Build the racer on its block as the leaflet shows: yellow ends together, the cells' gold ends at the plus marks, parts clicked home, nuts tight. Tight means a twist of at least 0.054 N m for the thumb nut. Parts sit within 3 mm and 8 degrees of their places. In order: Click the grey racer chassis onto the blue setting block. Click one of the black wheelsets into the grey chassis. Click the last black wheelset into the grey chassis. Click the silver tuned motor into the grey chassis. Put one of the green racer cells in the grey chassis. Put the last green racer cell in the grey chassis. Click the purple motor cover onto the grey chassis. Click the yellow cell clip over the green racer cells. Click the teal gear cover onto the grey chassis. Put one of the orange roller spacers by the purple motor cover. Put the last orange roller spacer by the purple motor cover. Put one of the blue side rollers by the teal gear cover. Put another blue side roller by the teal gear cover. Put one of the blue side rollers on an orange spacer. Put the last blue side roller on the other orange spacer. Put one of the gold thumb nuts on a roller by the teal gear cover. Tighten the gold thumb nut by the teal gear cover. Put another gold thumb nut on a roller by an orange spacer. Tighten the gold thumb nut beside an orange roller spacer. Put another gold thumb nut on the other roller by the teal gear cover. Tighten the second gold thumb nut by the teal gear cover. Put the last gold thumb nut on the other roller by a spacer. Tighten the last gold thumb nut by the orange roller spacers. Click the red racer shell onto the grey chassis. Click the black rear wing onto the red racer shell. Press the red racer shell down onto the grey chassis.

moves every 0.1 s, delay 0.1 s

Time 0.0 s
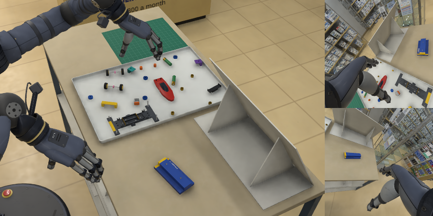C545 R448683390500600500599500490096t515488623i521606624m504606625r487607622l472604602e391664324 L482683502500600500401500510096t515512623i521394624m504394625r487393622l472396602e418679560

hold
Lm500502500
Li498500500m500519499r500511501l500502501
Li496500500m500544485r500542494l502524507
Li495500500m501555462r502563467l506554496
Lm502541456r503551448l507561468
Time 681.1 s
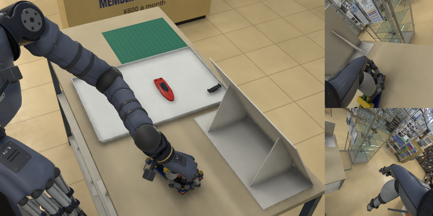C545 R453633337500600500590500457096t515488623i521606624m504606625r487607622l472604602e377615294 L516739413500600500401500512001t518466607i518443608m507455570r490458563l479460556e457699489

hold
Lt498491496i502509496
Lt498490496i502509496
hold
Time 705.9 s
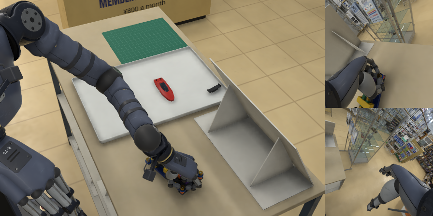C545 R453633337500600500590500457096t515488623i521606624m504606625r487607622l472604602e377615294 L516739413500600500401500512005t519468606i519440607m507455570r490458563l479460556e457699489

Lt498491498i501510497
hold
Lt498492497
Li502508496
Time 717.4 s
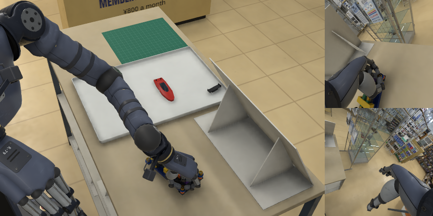C545 R453633337500600500590500457096t515488623i521606624m504606625r487607622l472604602e377615294 L516739413500600500401500512001t518466606i519443608m506456568r490459562l479459555e457699489

Lt498492497i501508496
Lt498491497i502508496
Lt498491496
Lt498490496i501509496m500500501
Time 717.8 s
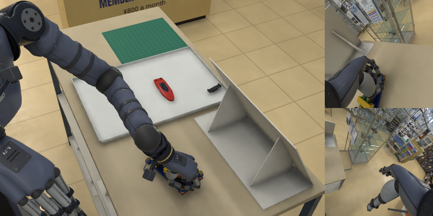C545 R453633337500600500590500457096t515488623i521606624m504606625r487607622l472604602e377615294 L516739413500600500401500512001t515465607i522443608m506456569r490459562l479459556e457699489

Li500509496r500500501
Lt500490496
Lt498499499i503502499
Lt497501500i504499500
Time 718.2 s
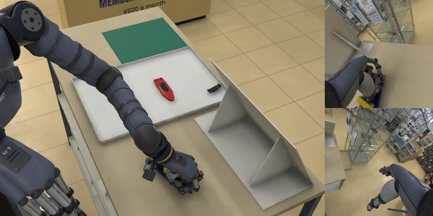C545 R453633337500600500590500457096t515488623i521606624m504606625r487607622l472604602e377615294 L516739413500600500401500512000t511464607i525445608m506456569r490459563l479459556e457699489

Lt497502500i503497500
Lt500502500i500496500
Lt505503500i496495500
Lt509503500i492496500
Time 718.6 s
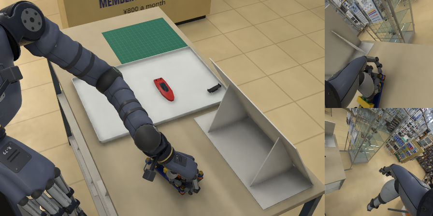C545 R453633337500600500590500457096t515488623i521606624m504606625r487607622l472604602e377615294 L516739413500600500401500512003t511466606i526441608m506456569r490459563l479459556e457699489

Lt510502500i492498500
Lt506499499i495501499
Lt502496498i498506498
Lt500492497i501510497
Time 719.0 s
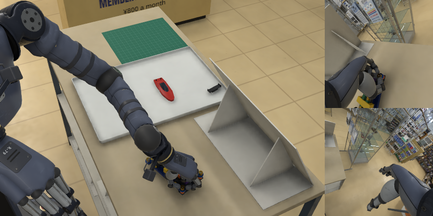C545 R453633337500600500590500457096t515488623i521606624m504606625r487607622l472604602e377615294 L516739413500600500401500512004t520467606i518441607m506456569r490459563l479459556e457699489

Lt498491497i501510497
hold
Li502508497
Lt499492497
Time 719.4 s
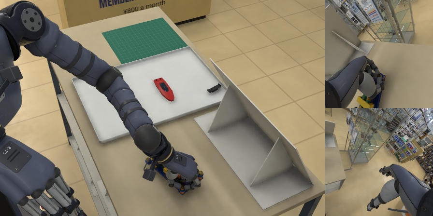C545 R453633337500600500590500457096t515488623i521606624m504606625r487607622l472604602e377615294 L516739413500600500401500512001t517466606i518443608m506456569r490459563l479459556e457699489

Lt498492497
Lt498491497i502509496
Lt499490496
Lt499490496
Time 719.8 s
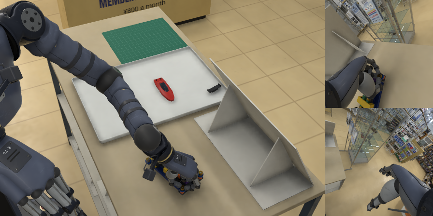C545 R453633337500600500590500457096t515488623i521606624m504606625r487607622l472604602e377615294 L516739413500600500401500512000t513465607i522444609m506456569r490459563l479459556e457699489

Li500509495
Lt498498499i503502499
Lt497501499i503500499
Lt496502500i503497500
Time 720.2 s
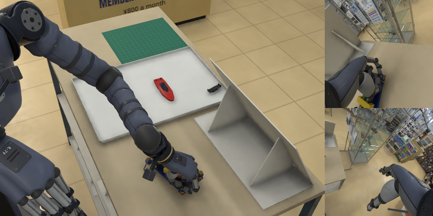C545 R453633337500600500590500457096t515488623i521606624m504606625r487607622l472604602e377615294 L516739413500600500401500512000t510464606i526445608m506456569r490459563l479459556e457699489

Lt498502500i501497500
Lt503502500i498496500
Lt508503500i493496500
Lt510503500i491497500
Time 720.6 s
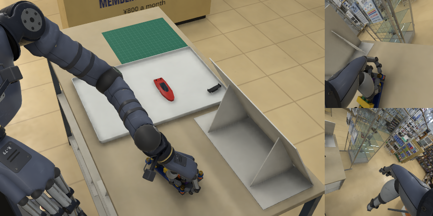C545 R453633337500600500590500457096t515488623i521606624m504606625r487607622l472604602e377615294 L516739413500600500401500512004t512467606i525440608m506456569r490459563l479459556e457699489

Lt508501500i494500500
Lt504497499i497504499
Lt501493498i500509498
Lt500490497i501510497
